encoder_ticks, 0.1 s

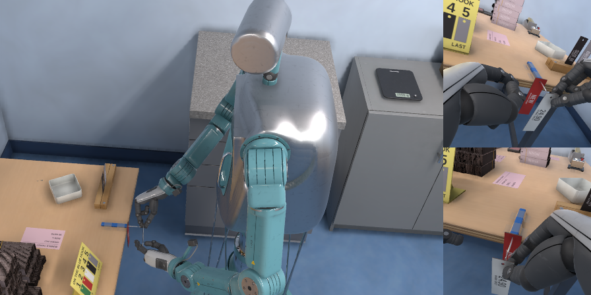R joints 16 21 -65 88 -16 -36 99, 379 1 754, 6 55 -84, 99 -10 0, 0, tips 15 40 124, 17 51 125, 7 44 63. L joints -5 28 -42 80 5 13 82, 326 81 753, 14 -87 -47, -99 -16 0, 0, tips 33 -78 95, 29 -109 122, 5 -40 64. Torso joints 390. Base. Camera 173 1179 2210, -2 -74 -68, -100 -5 7
2234,2291,1313,3048,1860,1633,3179,0,15,40,124,17,51,125,7,44,63,1987,2364,1573,2959,2104,2194,2986,0,33,-78,95,29,-109,122,5,-40,64,390,0,0,2048

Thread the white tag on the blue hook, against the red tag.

2236,2287,1314,3035,1861,1641,3179,0,16,49,121,18,42,121,7,44,63,1987,2364,1573,2959,2104,2194,2986,0,33,-78,95,29,-109,122,5,-39,65,390,0,0,2048
